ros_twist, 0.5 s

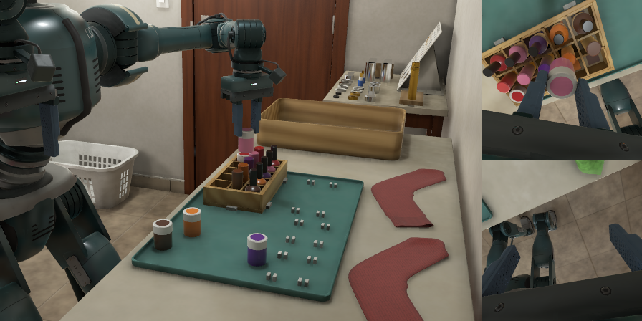R 310 -301 270, 0 0 -100, 0 -100 0, 110. L 347 299 165, 0 0 -100, -46 -89 0, 35. Base. Camera 886 -786 520, -43 84 -33, 89 46 2

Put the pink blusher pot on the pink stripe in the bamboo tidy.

right_twist: {linear: {x: 0.000, y: 0.000, z: 0.000}, angular: {x: 0.00, y: 0.00, z: 0.00}}
right_gripper: {position: 0.110}
left_twist: {linear: {x: -0.094, y: 0.122, z: -0.057}, angular: {x: 0.01, y: -0.01, z: -0.24}}
left_gripper: {position: 0.029}
cmd_vel: {linear: {x: 0.000, y: 0.000}, angular: {z: 0.000}}
